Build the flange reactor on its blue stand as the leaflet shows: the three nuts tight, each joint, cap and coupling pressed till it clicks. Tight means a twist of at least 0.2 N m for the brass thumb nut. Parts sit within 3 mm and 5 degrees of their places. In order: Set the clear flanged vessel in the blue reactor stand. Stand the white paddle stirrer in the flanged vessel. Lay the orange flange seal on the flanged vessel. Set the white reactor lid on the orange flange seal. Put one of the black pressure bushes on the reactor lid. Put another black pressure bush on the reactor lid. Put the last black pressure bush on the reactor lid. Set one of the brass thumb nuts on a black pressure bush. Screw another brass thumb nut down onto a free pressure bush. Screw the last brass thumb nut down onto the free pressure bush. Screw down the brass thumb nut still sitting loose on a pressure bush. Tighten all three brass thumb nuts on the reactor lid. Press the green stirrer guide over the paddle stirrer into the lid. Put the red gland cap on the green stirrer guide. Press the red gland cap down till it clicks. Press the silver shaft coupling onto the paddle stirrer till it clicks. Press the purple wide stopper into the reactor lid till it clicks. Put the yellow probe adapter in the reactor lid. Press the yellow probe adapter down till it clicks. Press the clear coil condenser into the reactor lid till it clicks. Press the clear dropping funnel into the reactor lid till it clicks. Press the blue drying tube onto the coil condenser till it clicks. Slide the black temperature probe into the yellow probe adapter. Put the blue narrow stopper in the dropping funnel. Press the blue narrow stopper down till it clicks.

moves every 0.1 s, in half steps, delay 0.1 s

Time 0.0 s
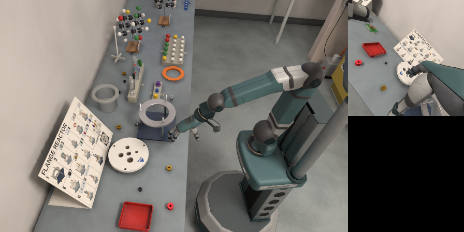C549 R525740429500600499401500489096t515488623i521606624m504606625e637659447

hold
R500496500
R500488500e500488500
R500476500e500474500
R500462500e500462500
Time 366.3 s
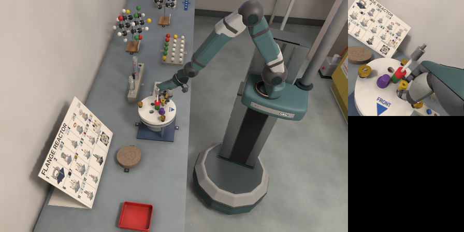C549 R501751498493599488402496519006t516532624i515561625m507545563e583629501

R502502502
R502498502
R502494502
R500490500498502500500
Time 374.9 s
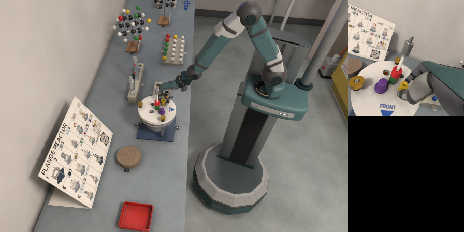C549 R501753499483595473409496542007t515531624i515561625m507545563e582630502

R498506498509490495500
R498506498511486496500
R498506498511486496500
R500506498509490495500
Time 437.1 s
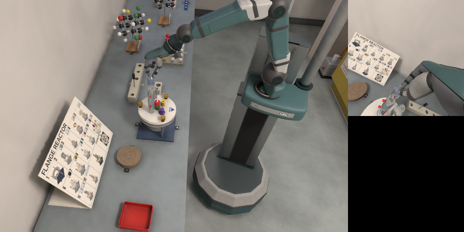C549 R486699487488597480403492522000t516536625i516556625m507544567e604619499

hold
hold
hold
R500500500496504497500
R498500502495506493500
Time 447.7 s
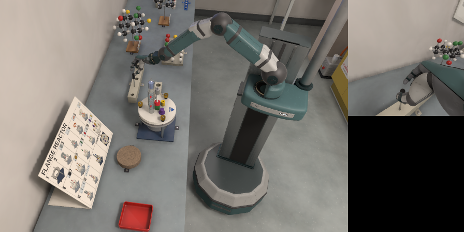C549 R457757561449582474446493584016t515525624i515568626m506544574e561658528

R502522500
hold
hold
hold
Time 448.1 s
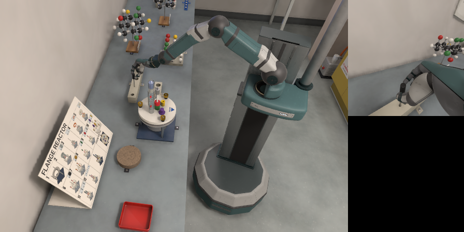C549 R457761561449582474446493584016t515525624i515568626m506544574e560660528

Rt500505500i500494500
hold
Ri500493499
Rt500504500i500493499
Rt500504500
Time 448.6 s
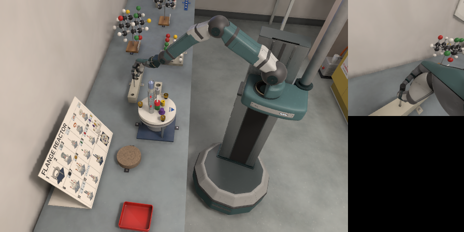C549 R457761561449582474446493584007t515530624i515561625m506544574e560660528

Ri501496500
Rt500502499i500499499
Rt500505498i501495498m500500498
Rt500507498i501493498m500500497
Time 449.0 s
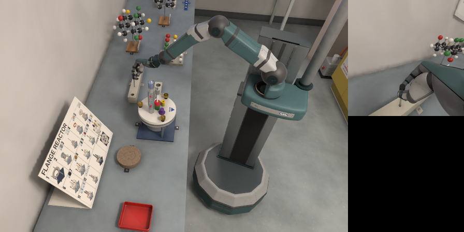C549 R457761561449582474446493584005t515532624i516559625m506544574e560660528

Ri501493498
R500498500m500500497
R500494500t501507498m500500497
R500488500m500500497
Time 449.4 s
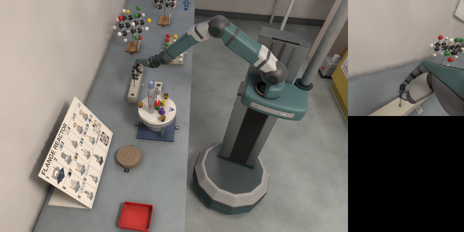C549 R457761561449582474446493584004t515532624i516558625m507544570e560660528

R500480500m500500497
R502468500
R502458498m500500497
R507448495
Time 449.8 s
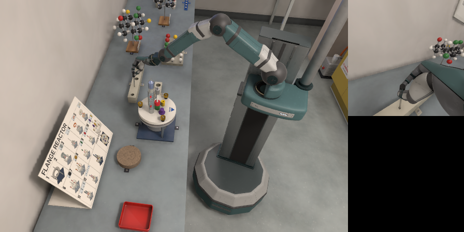C549 R457755561449582474446493584004t515532624i516558625m507544567e562656527

R514444490m500500497
R525442481500498500500
R535444471m500501497
R546448460500496500500
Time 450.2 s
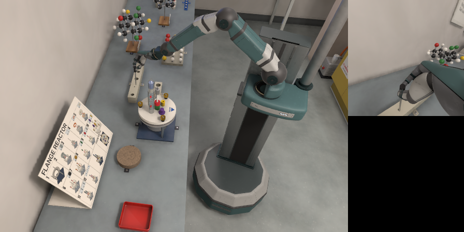C549 R462743558449582474446493584004t515532624i516558625m507544564e569646524

R558452452
R565454445500494498500
R566456437500494498500
R565456431500492500500
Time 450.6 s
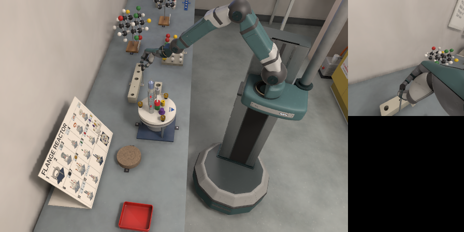C549 R475733547450582472443493582005t515532624i516558625m507545563e580633518

R562456426500492500500
R558456422498490498500
R554456419498488498500
R549456414500486498500
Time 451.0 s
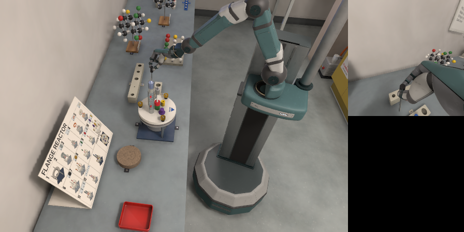C549 R488724532452582469438493578005t515532624i516558625m507545563e594624510

R543458411500484500500
R538462411500484500500
R534466410498484500500
R529472415498484498500
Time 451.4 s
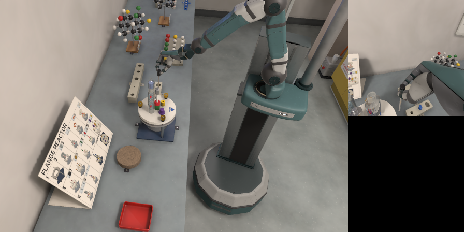C549 R497716515455582464430493571005t515532624i516558625m507545563e607618504

R523478425498484498500
R515482438500486500500
R511488451500490500500
R507492467498494500500
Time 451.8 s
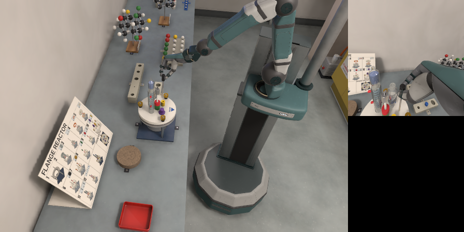C549 R501712502459582460424493564005t515532624i516558625m507545563e613616501

R503496480498496500500
hold
R499500496
hold
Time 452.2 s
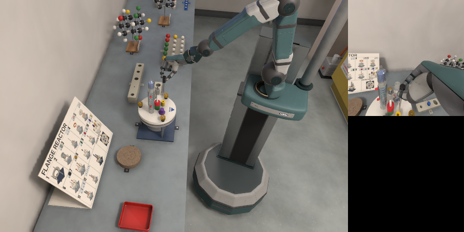C549 R501712500460582459423493563005t515532624i516558625m507545563e614616501

hold
hold
R500510500
R500520498502498500500
R500526498
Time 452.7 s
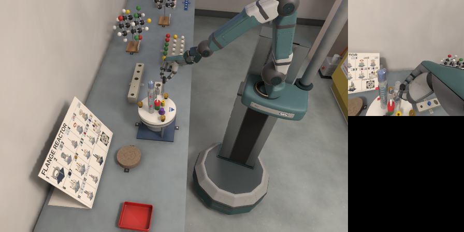C549 R501714499460582459422493563005t515532624i516558625m507545563e613617501

R500524498
R500514498
hold
hold
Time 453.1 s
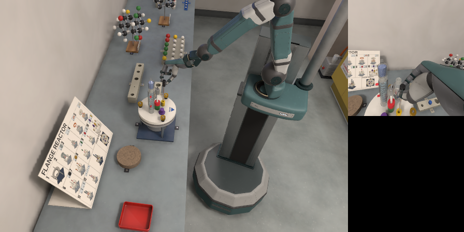C549 R502717499460582459422493562005t515532624i516558625m507545563e610617501

hold
R500504500
R502508500
R502512500
R500512500
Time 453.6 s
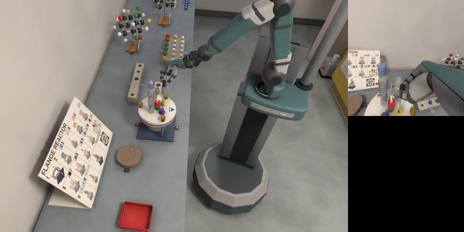C549 R502718499460582459422493562005t515532624i516558625m507545563e609617501

hold
hold
hold
R500516500500500498500
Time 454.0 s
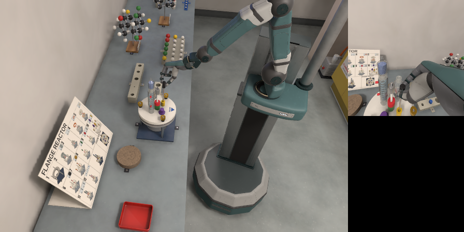C549 R502720499460582459422493562005t515532624i516558625m507545563e609618501

R498534500
R496548501498500498500
R498554502498502498500
R500560502
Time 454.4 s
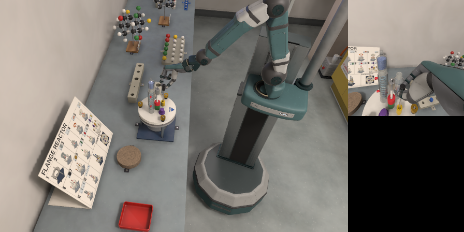C549 R501727499461583459422494562005t515532624i516558625m507545563e601620502

R500564500
R500562500
R502554500
R502540500
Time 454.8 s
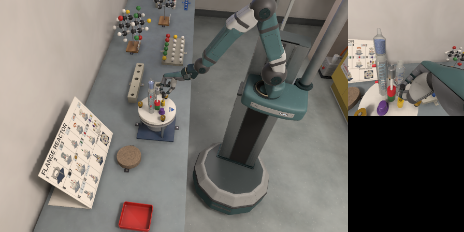C549 R501740499461583459422495563005t515532624i516558625m507545563e590625502

R500526500
R500514500
hold
hold
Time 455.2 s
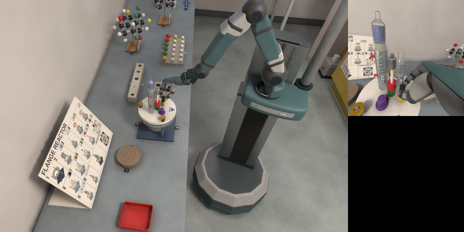C549 R501744499461582459422495563005t516532624i516558625m507545563e587627502

hold
R500500500t501505499i501495499
R500496500t500502500i500498500
R500476500t500499500i500501500
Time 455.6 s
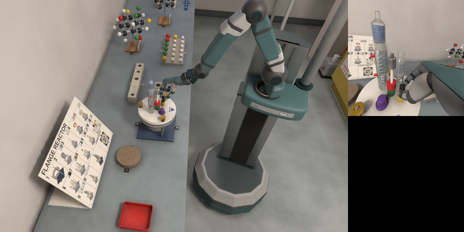C549 R501744499461583459422495563005t516532624i516559625m507545563e587626502

R500456502t500497500i500503500
R498452512504500499500t500495500i500505500
R494464525509498497500t500491500i500510500m500499505
R489490547515498494500t499494500i499508500m500499504
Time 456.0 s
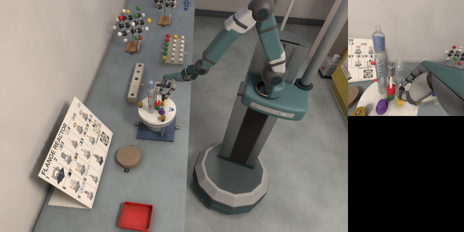C549 R501737501462584460422494562011t516528624i516563625m507545563e594623503

R488516565520496491500t500497500m500499508
R486536579522494487500m500499507
R485550587524494487500i500501500m500500503
R483558588524492487500m499500502
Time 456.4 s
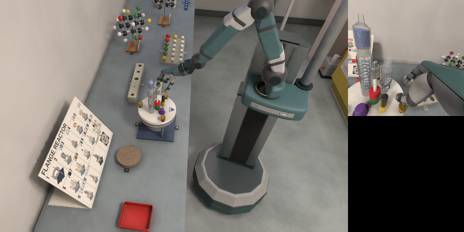C549 R499741514469591471420491559018t515523624i515570625m507543571e589626508

R485562589522492485500m499500502
R485564587522492485500
R485566587520490487500m500500502
R485570587520490487500
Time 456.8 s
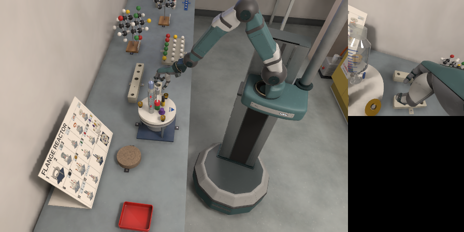C549 R495754532480597485415491552018t515523624i515571625m506543573e578635516

R485570585518490485500
R486568583518488485500
R489564577516488486500
R491552561514492490500
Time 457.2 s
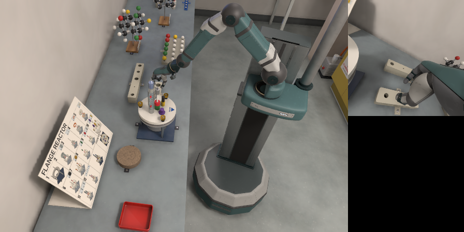C549 R492769550492600497410494544018t515523624i515571625m506543574e569646525

R494536544509494493500
R498516524
hold
hold
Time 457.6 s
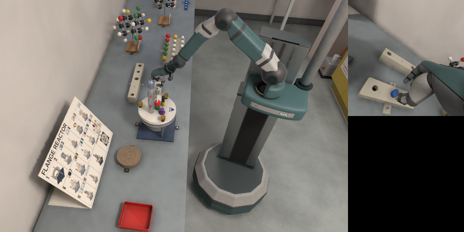C549 R491775557496600502409496540018t515523624i515571625m506543574e566651528

R500500500
R500502500t500499500i500501500
R498514502
R498526502
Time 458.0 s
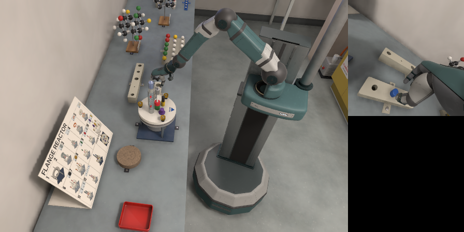C549 R491776557496600502409496540019t515523624i515571625m506543574e566652528

R498540502
R500544500
R500540500
R500528500
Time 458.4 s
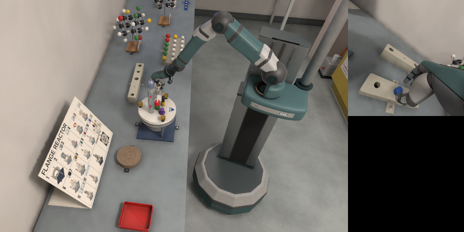C549 R491784558496600502409496540020t515523624i515572625m506543574e562658530

R502516500
hold
hold
hold
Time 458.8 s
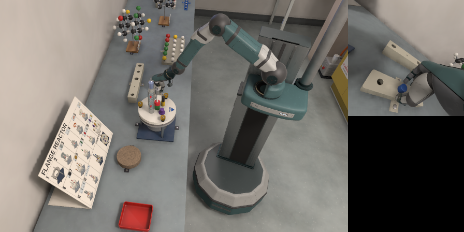C549 R491786558496600502409496540020t515523624i515572625m506543574e562659530

Rt500505500i500495500
hold
Rt499500500i500495500
Rt500499500i500494500
Ri500495500
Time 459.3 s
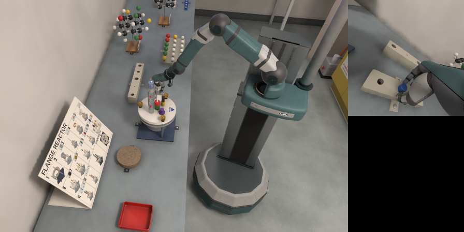C549 R491786558496600502409496540016t515524625i516567626m506543574e562659530

Ri500494500
Ri500494500
Ri500494500
Rt500503499i500497499
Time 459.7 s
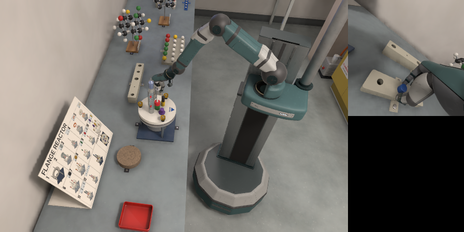C549 R491786558496600502409495540014t515523625i515561626m506543574e562659530

Rt501508499i501494498m500500499
Rt501512498i502491496m500500497
Rt501509498i501492497
Rt500508498i501490497m500500497
